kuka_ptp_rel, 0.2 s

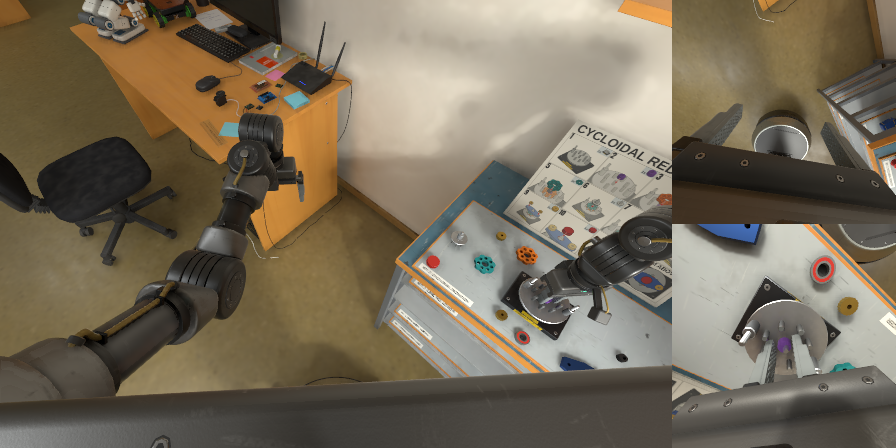R joints 70 72 -115 99 -47 -13 -67, 350 -524 64, 0 0 -100, -1 100 0, 24. L joints 38 -9 -12 68 3 -107 12, 621 121 148, 0 0 -100, 0 -100 0, 110. Torso joints 825. Base. Camera 121 -4 768, 55 -3 -83, -5 -100 0

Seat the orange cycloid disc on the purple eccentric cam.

R: PTP_REL {A1 -0.04, A2 -0.05, A3 -0.01, A4 -0.17, A5 0.05, A6 0.12, A7 -0.08}
L: PTP_REL {A1 0.08, A2 -0.03, A3 -0.03, A4 -0.18, A5 0.01, A6 0.08, A7 0.03}
